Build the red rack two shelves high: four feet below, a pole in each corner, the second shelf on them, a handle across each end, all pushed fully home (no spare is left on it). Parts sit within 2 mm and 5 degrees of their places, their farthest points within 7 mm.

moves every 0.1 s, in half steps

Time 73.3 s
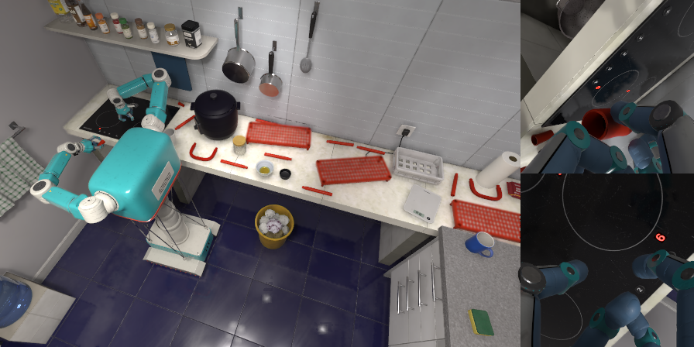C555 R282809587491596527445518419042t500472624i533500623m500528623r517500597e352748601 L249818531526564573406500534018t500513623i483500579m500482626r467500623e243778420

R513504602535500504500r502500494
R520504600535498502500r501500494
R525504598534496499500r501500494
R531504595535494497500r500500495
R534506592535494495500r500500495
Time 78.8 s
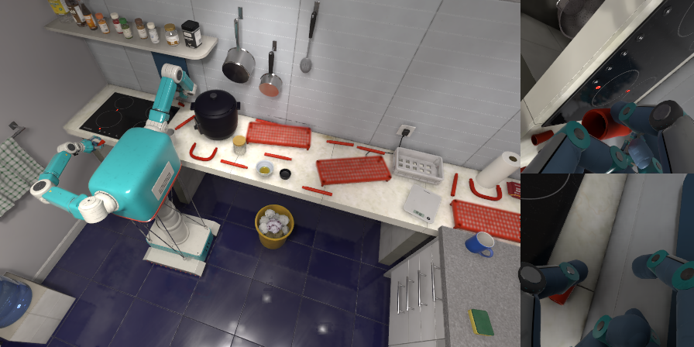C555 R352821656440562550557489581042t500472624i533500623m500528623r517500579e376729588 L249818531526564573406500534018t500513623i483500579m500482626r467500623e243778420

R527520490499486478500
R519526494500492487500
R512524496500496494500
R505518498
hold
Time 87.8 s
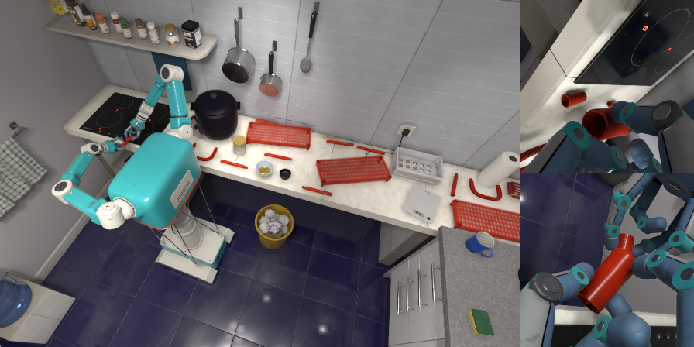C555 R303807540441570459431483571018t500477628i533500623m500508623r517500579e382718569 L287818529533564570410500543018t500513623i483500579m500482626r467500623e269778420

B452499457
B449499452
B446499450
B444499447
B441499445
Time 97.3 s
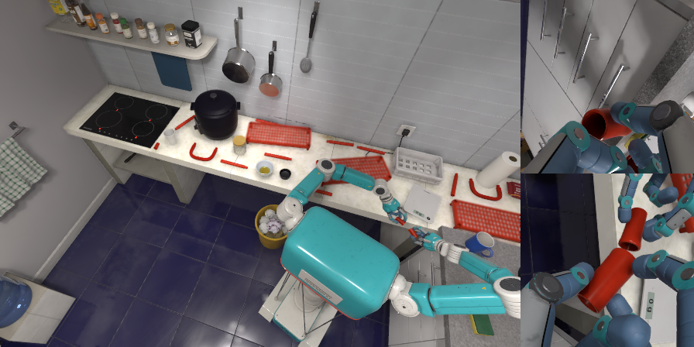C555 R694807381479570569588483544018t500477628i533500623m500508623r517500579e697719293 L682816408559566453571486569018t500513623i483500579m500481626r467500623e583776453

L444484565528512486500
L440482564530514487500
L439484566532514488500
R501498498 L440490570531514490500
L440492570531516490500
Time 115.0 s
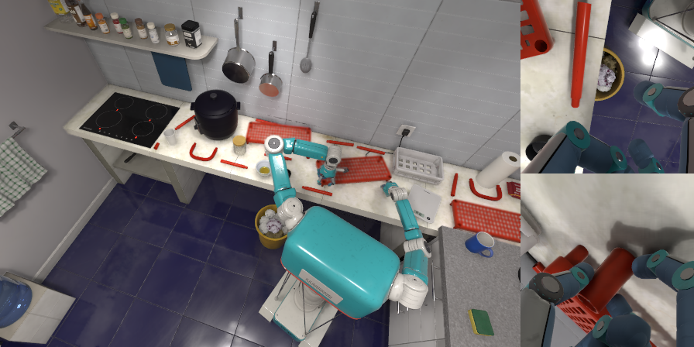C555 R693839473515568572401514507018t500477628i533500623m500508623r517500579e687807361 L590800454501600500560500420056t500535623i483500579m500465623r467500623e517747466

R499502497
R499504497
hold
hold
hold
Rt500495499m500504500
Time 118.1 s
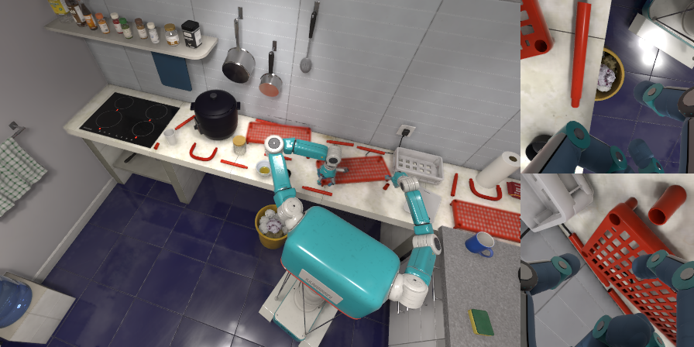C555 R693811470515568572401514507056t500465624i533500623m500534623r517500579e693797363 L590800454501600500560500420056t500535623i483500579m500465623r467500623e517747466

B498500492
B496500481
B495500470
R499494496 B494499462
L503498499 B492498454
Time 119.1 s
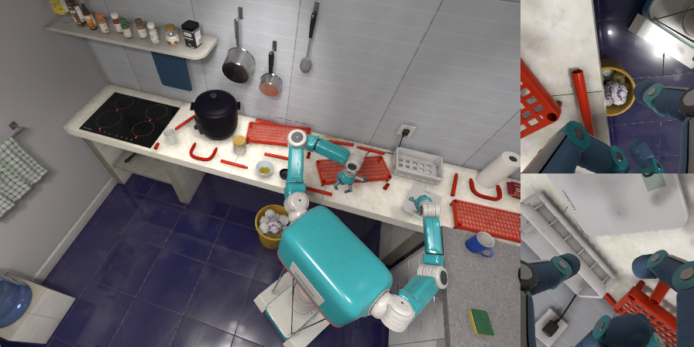C555 R716811432534568565407514534056t500465624i533500623m500534623r517500579e687797328 L613800445501600500536500407056t500535623i483500579m500465623r467500623e546747476

L501498498 B487488403
R501498498 B487486398
B487484396
B487482395
R498496499 B487479397
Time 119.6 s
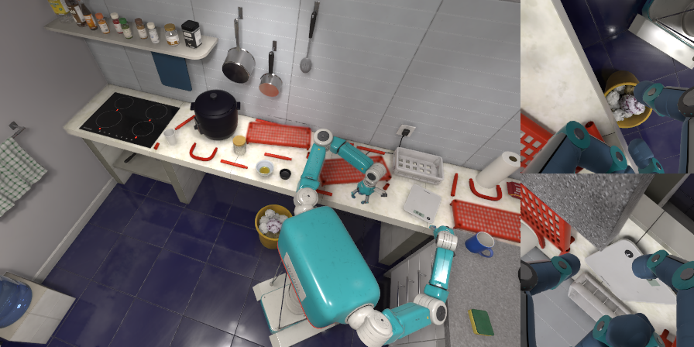C555 R730811383553568551422514561056t500465624i533500623m500534623r517500579e673797296 L635800427501600500506500400056t500535623i483500579m500465623r467500623e579747477

B488477401
B488474404
L501498498 B489472412
B490469419
B491467429
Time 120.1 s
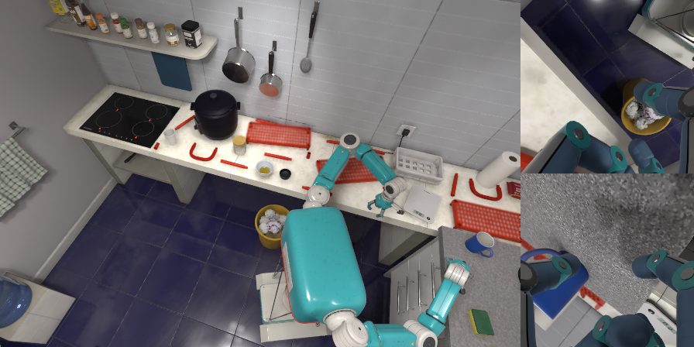C555 R732811341564568536440514579056t500465624i533500623m500534623r517500579e653797272 L652800408501600500480500402056t500535623i483500579m500465623r467500623e611747471

R501500503 B491465442
L499498504 B492463454
B494461461
B495460475
R503500499 B496458494
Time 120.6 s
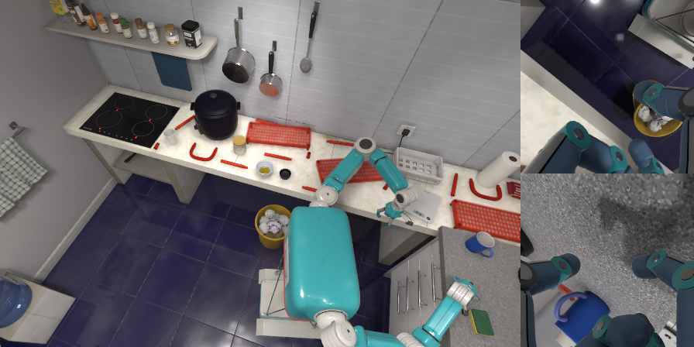C555 R731811322568568528450514586056t500465624i533500623m500534623r517500579e642797261 L659800398500600500469500405056t500535623i483500579m500465623r467500623e628747465

R497496508500498500500 L496498505 B492458497
R495494502 B486457497
B478460476
B471461463
B465462455
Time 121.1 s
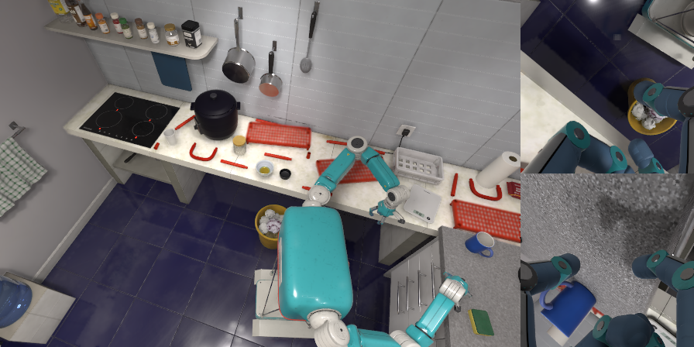C555 R722811325567568529449514585056t500465624i533500623m500534623r517500579e636797263 L650800400501600500470500405056t500535623i483500579m500465623r467500623e618747466

R494494498 B460463451
B455463448
L498496499 B449463444
B443464440
B439464438
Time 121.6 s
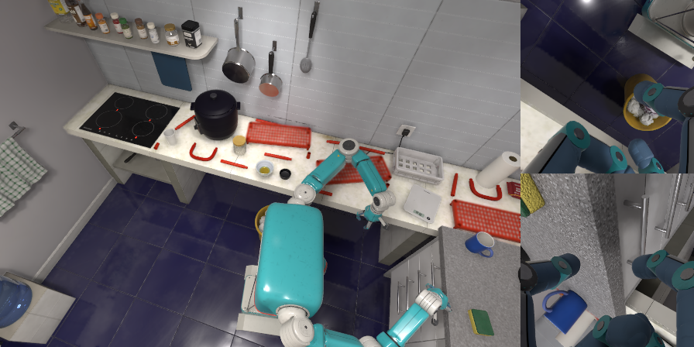C555 R694811310570568522458514590056t500465624i533500623m500534623r517500579e605797258 L631800393500600500460500408056t500535623i483500579m500465623r467500623e607747462

B435464437
L498498499 B432464434
B428464432
R498496499 B426464431
B425464431
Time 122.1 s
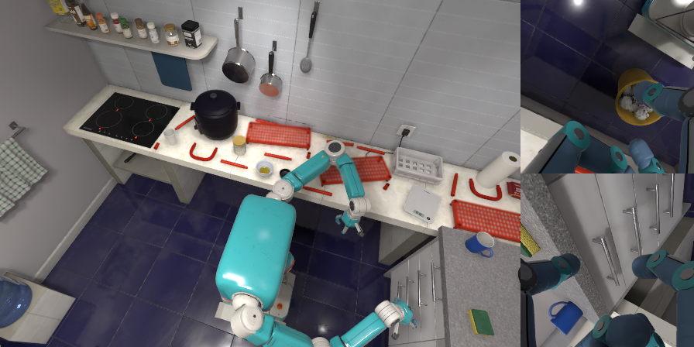C555 R658811296572568513470514594056t500465624i533500623m500534623r517500579e558797257 L606800387501600500448500415056t500535623i483500579m500465623r467500623e591747458

B424464430
L500498500 B425464429
B426464429
B428463429
B431463430
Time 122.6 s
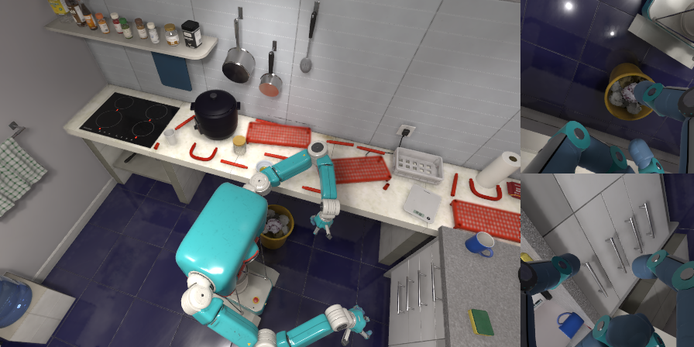C555 R607811286573568500487514598056t500465624i533500623m500534623r517500579e507797264 L571800384501600499434500425056t500535623i483500579m500465623r467500623e571747457

B434463432
B438463433
B443463435
B448463438
B452463440
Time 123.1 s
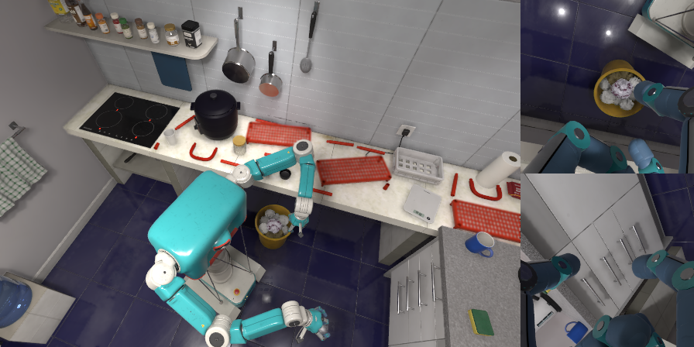C555 R567811284573568490501514599056t500465624i533500623m500534623r517500579e463797276 L544800386501600499424500435056t500535623i483500579m500465623r467500623e553747459

B457463442
B462463446
B468462450
B474462453
R501498503 L499498502 B480462457
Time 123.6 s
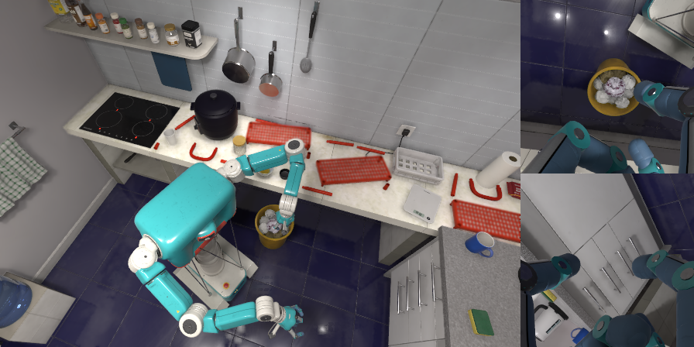C555 R543811285571568484509514599056t500465624i533500623m500534623r517500579e437797286 L529800389500600499419500441056t500535623i483500579m500465623r467500623e543747460

B487461461
B493461465
B498460469
L499498502 B497460477
B492459500
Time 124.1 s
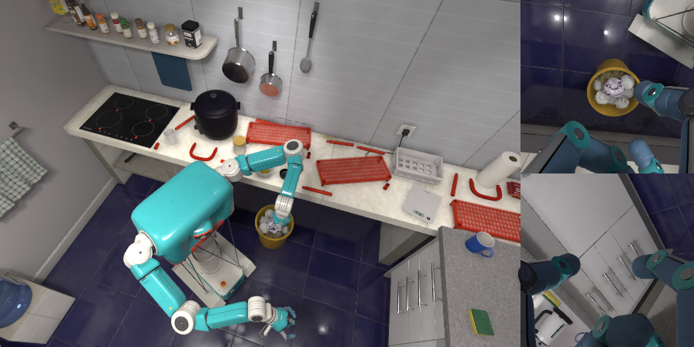C555 R538812285571568483511514599056t500465624i533500623m500534623r517500579e429797289 L526800389500600500418500442056t500535623i483500579m500465623r467500623e542747460

R501494511 B484460505
B476462505
R496494501 L493494502 B469463512
B463465520
B457467527
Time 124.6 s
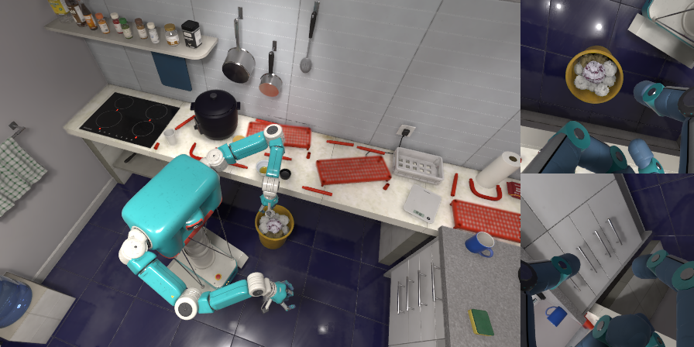C555 R536811314573568493497514599056t500465624i533500623m500534623r517500579e429797301 L510800415500600499427500432056t500535623i483500579m500465623r467500623e518747485

R497496503 L497496503 B451469533
B446472537
B442475542
R500498500 L499498502 B439478547
B436480551
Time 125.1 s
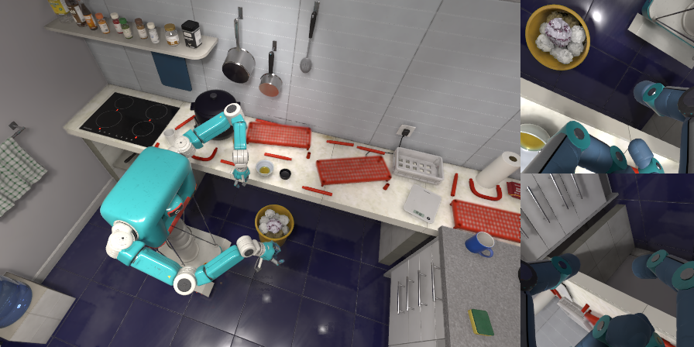C555 R525811358573568509476514596056t500465624i533500623m500534623r517500579e423797323 L478800450501600499443500418056t500535623i483500579m500465623r467500623e466747523

R499496502 B433484553
B432488553
L500498500 B432491555
B432493561
B433496564
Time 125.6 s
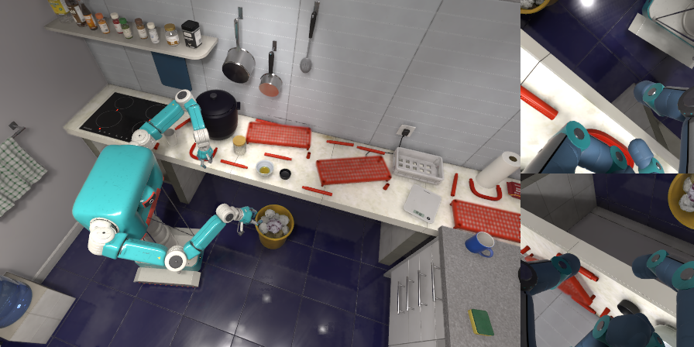C555 R495811410567568529449514585056t500465624i533500623m500534623r517500579e409797346 L422800486501600500469500405056t500535623i483500579m500465623r467500623e397747550

B434498566
R501498498 L501498498 B436500571
R499498502 B440501574
B444502575
B449503574
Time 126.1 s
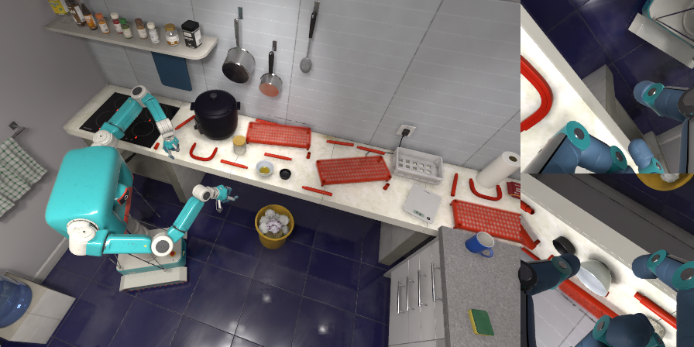C555 R461811443560568543432514572056t500465624i533500623m500534623r517500579e390797362 L374800501501600500490500400056t500535623i483500579m500465623r467500623e334747558

B453504570
B459505570
B465506568
B471506562
B479507554
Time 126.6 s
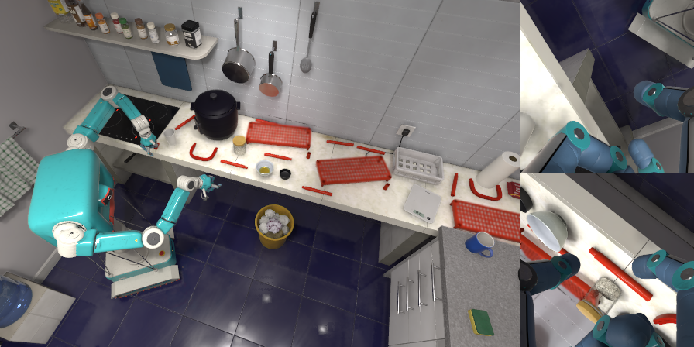C555 R439811458554568550424514563056t500465624i533500623m500534623r517500579e377797371 L346800505501600500503500400056t500535623i483500579m500465623r467500623e294747557

B486508546
B493509534
R503498499
hold
R502498494 L503498497
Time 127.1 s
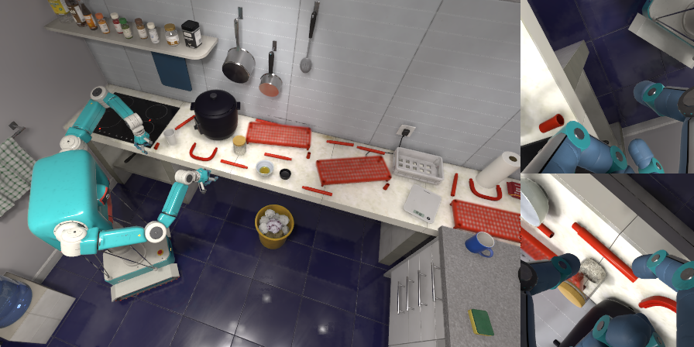C555 R433811470549568554419514557056t500465624i533500623m500534623r517500579e378796377 L336800509501600500511500401056t500535623i483500579m500465623r467500623e279747556

hold
hold
hold
hold
hold
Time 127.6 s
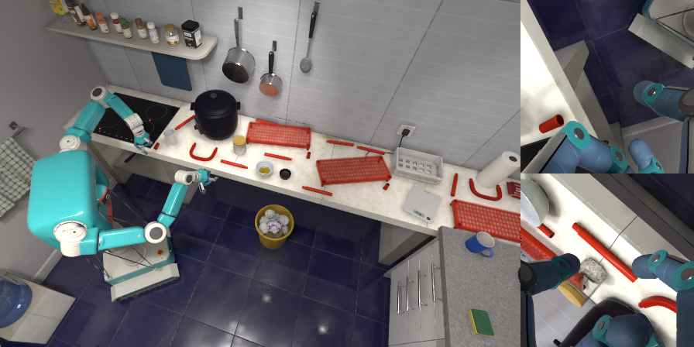C555 R432811470549568554419514557056t500465624i533500623m500534623r517500579e378797377 L336800509501600500511500401056t500535623i483500579m500465623r467500623e280747556

Lt500497500m500503500 B500500500
Lt500492500m500505500
Lt500492500
Lt500493500m500505500
Lm500505500
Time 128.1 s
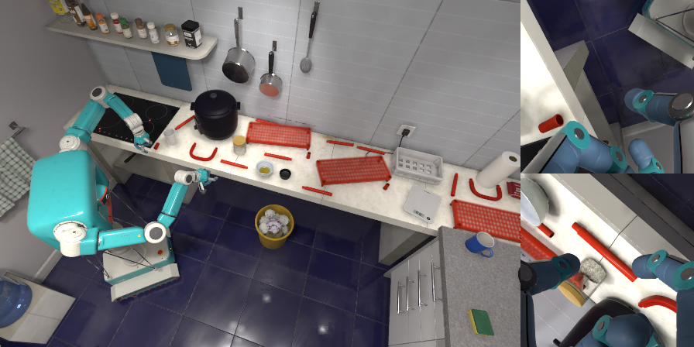C555 R432811470549568554419514556056t500465624i533500623m500534623r517500579e378797377 L336800509501600500511500401042t500526623i483500579m500471623r467500623e280747555

Lm500505500
hold
hold
hold
L497500508497494503500
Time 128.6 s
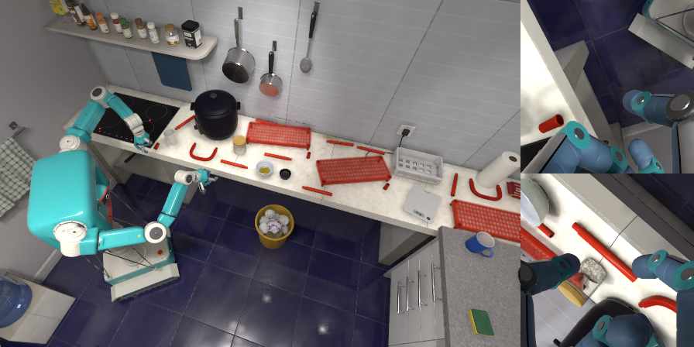C555 R432811470549568554419514556056t500465624i533500623m500534623r517500579e378797377 L336800509501600500511500401037t500525623i483500579m500475623r467500623e280747556

L499504516494488506500
L497508527490482511500
L497512533487478514500
L496514537484476516500
L495514539484474516500
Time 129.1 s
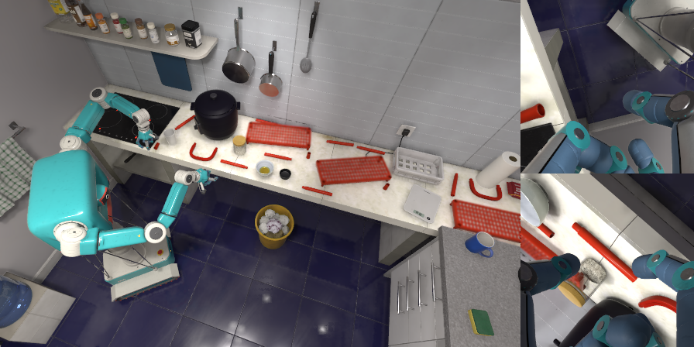C555 R432811470549568554419514556056t500465624i533500623m500534623r517500579e378797377 L335804517489598487531491406037t500525623i483500579m500475623r467500623e276750557

L494514540484472516500
L494514540482470515500
L494516542482470515500
L491516544483470513500
L491516544483470513500
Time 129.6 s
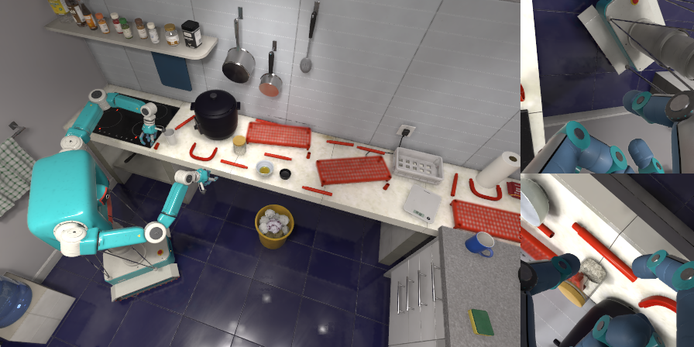C555 R432811470549568554419514556056t500465624i533500623m500534623r517500579e378797377 L334808527482593468556483419037t500525623i483500579m500475623r467500623e272754559

L491516544485470514500
L491516545485470512500
L491516545484470509500
L490516547484470509500
L489516549484470509500
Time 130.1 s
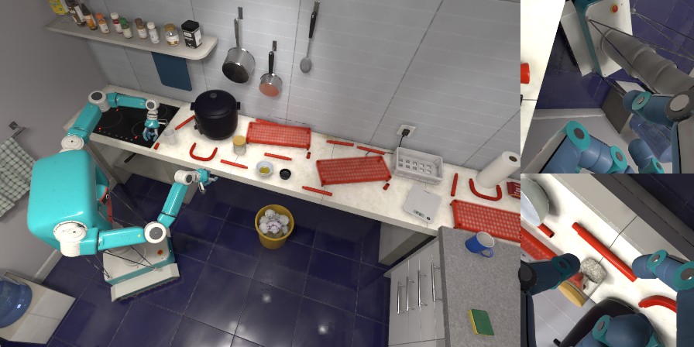C555 R432811470549568554419514556056t500465624i533500623m500534623r517500579e378797377 L332814541485583447580479444037t500525623i483500579m500475623r467500623e268758561

L487516549484468509500
L487518549486466510500
L485518550487466508500
L484518552487468506500
L484518552487466506500e493510502
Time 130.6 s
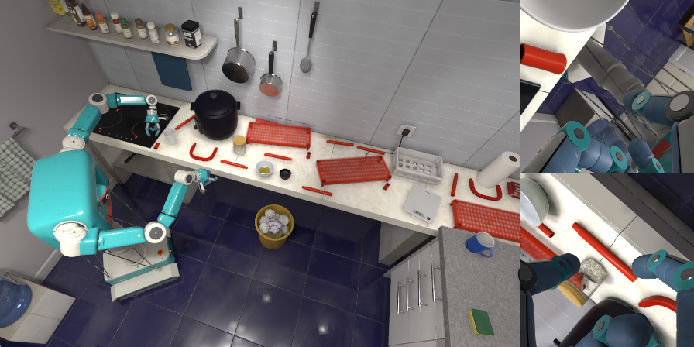C555 R432811470549568554419514556056t500465624i533500623m500534623r517500579e378797377 L328819555498574433595480475037t500525623i483500579m500475623r467500623e265763562

L483522549490466505500
L486526542492472504500
L487530531493478502500
L493530521496488501500
L496524511500496500500
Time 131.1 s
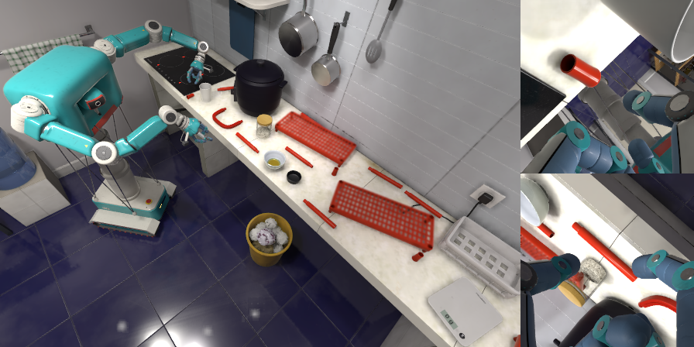C551 R450712484570568521460514590056t500465624i533500623m500534623r517500579e356698433 L408729620472569434582482446037t500525623i483500579m500475623r467500623e354669650

L499512504
hold
L498498500
hold
L498500498
L494514493
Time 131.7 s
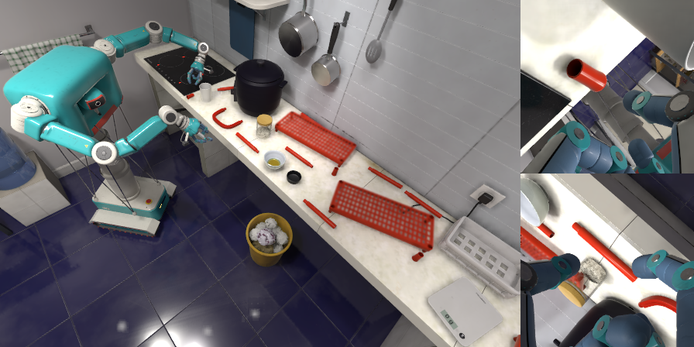C551 R450712484570568521460514590056t500465624i533500623m500534623r517500579e356698433 L408730620472570434582482446037t500525623i483500579m500475623r467500623e354670650

L493532485
L490546480500502500500
L488552480
L490548484
L493538487
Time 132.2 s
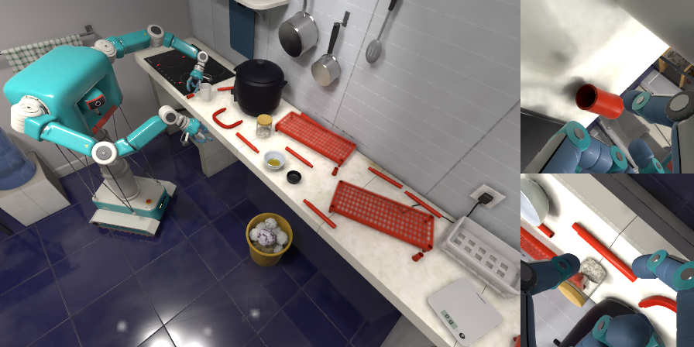C551 R450712484570568521460514590056t500465624i533500623m500534623r517500579e356698433 L406743616471570434582482445037t500525623i483500579m500475623r467500623e355675650

L494526493500500500500
L495518497
L498508498
hold
hold
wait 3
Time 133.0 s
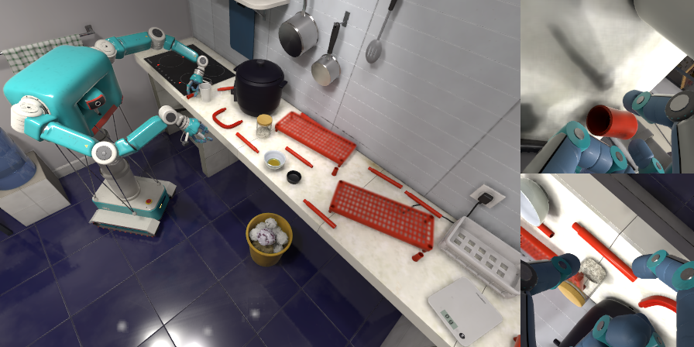C551 R450712484570568521460514590056t500465624i533500623m500534623r517500579e356698433 L405747614471570434582482445037t500525623i483500579m500475623r467500623e355678649

L498494500
hold
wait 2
Lt500495502m500504501
hold
Lt500494501
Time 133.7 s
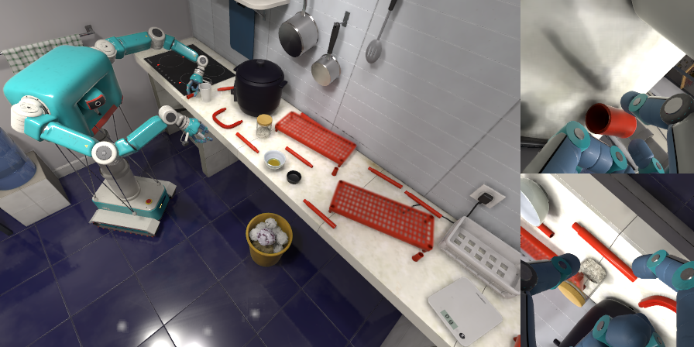C551 R450712484570568521460514590056t500465624i533500623m500534623r517500579e356698433 L405747614471570434582482445031t500522625i483500579m500477624r467500623e355678649

Lt500492499m500504501
Lm500504500
Lm500504500
Lt500498499m500504500
Lm500504500
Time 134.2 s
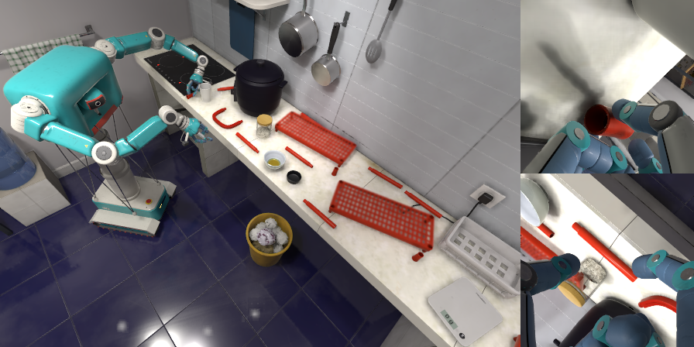C551 R450712484570568521460514590056t500465624i533500623m500534623r517500579e356698433 L405747614471570434582482445020t500514624i483500579m500481625r467500623e355678649

Lt500498499m500504500
Lm500504500
Lt500497498
Lt500496498m500504500
R496496499 L498496500t500496498
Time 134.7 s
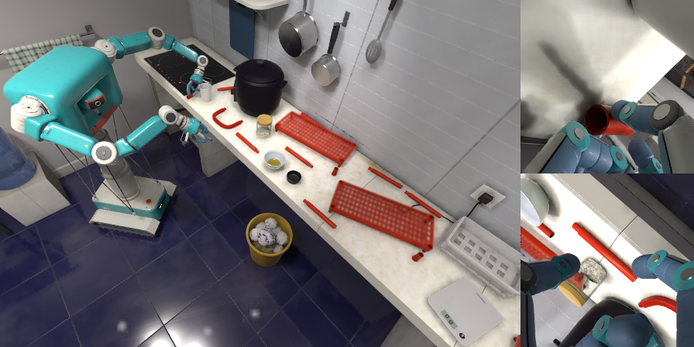C551 R450712484570568521460514590056t500465624i533500623m500534623r517500579e356698433 L405747614471570434582482445018t500513623i483500579m500482626r467500623e355678649

R482490492501504506500 L499482504t500496499m500505499
R466482483504508511500 L498464509
R447474474508512517500 L495444507
R429468466509516523500 L492432502
R420462460508518527500 L486424484
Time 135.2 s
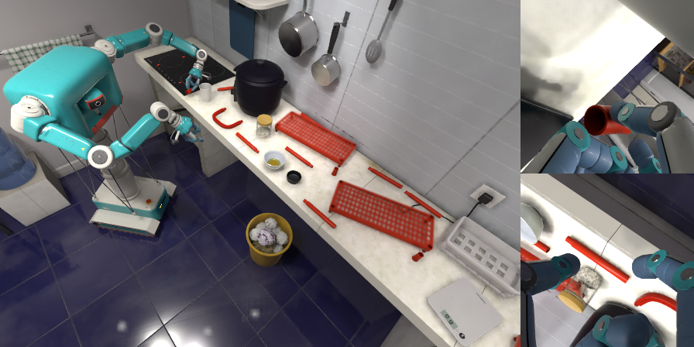C551 R441709480564574519465506594056t500465624i533500623m500534623r517500579e354698427 L405738616471570434582482445017t500512623i483500579m500482627r467500623e352672651

R415460457508520529500 L482420463
R413460455508522529500 L479418447
R413460457506524529500e490470455 L476418438e479454509
R413460457506524527500e489446441 L475418432e482456504
R413460457504524528500e484436434 L473418430
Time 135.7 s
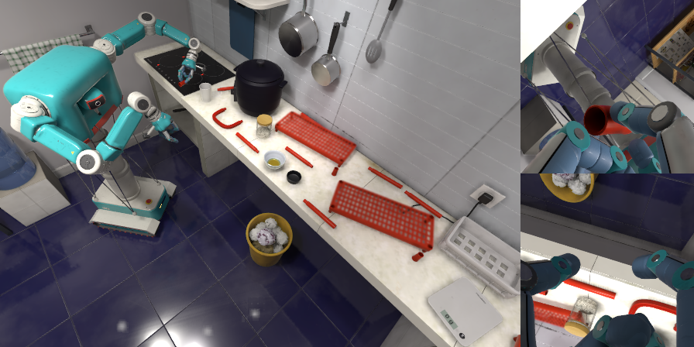C551 R415698467545588513488492599056t500465624i533500623m500534623r517500579e351692414 L399715601472570435582482445017t500512623i483500579m500482627r467500623e346659655

R411460458504524530500e481430439 L473418430
R411460458502526528500e475428442 L475416430
R413460457500526529500e467422440 L475416430
R413460455500526529500e462416445 L475418432
R413460457500528527500e454418446 L476422434
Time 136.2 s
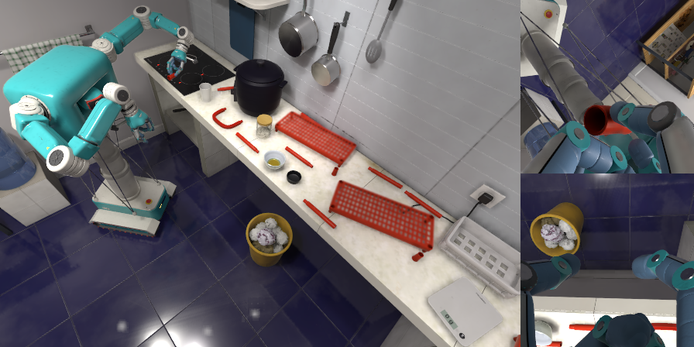C551 R391688454523597506515491598056t500465624i533500623m500534623r517500579e343671398 L392692582472570435582482445017t500512623i483500579m500482627r467500623e344652654

R414462459497526525500e447418452 L478428437e505490495
R418464460497524525500e445420461 L481440449e512488489
R427464463497524523500e442424467 L486454464
R441472472497518517500e453440479 L492474481
R459480480499512513500e462456486
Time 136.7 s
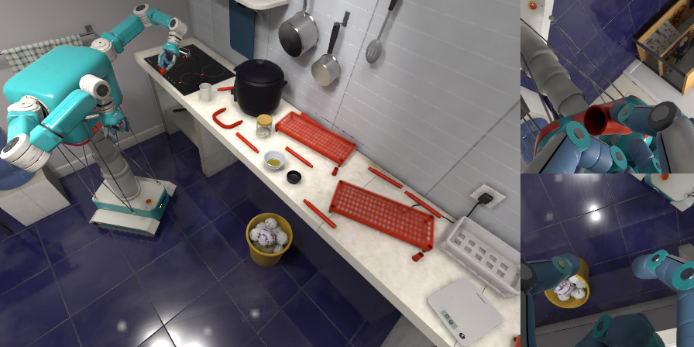C551 R370680444503600501538498593056t500465624i533500623m500534623r517500579e328651388 L388679570472570434582482445017t500512623i483500579m500482627r467500623e347648651

R479490490499506506500e478474494
R493496497498502502500
L500498500
hold
hold
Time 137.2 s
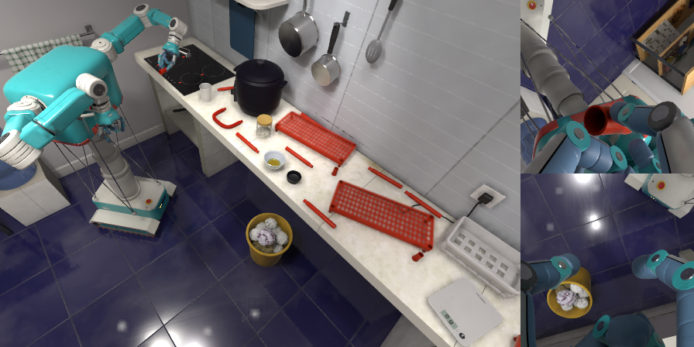C551 R367679442500600500541500591056t500465624i533500623m500534623r517500579e325647387 L388679570472570434582482445017t500512623i483500579m500482627r467500623e347649651

hold
L498498500 B503500503
B510500512
B521501526
L502500502 B532501539
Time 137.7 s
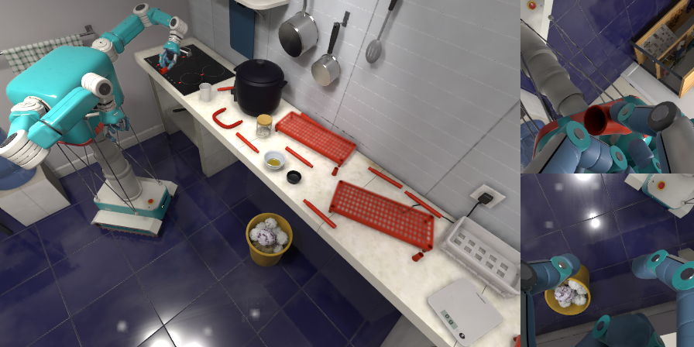C551 R374679445500600500537500593056t500465624i533500623m500534623r517500579e335648388 L390678573474570433584481448017t500512623i483500579m500482627r467500623e347649653

B541502548
B549503558
R500498502 L498496502 B557505563
B562506564
B563507566
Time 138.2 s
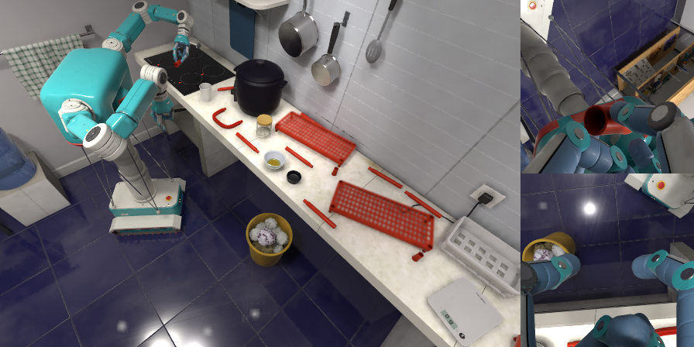C551 R419679466500600500514500599056t500465624i533500623m500534623r517500579e393648401 L403679594491570429593482470017t500512623i483500579m500482627r467500623e342649661

B563509562
R498496500 L498498500 B562511550
B558512544
B551513539
L498496498500500500500 B543514528
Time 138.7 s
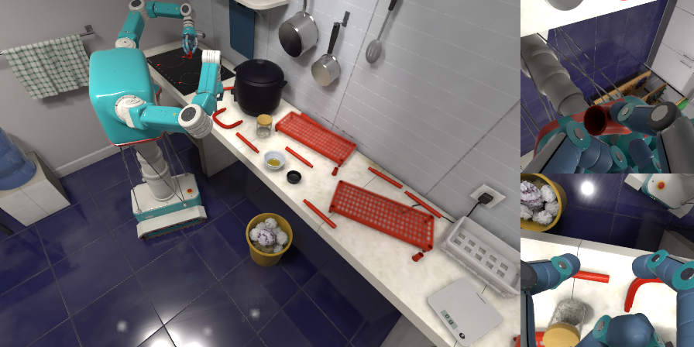C551 R463679501500600500486500599056t500465624i533500623m500534623r517500579e456648432 L412679621511570429598482497017t500512623i483500579m500482627r467500623e334649667

R495496497 B534516516
R497496495 L497496497 B523517504
R495496495 B512518492
L493494495 B502519483
L495496497 B497519486
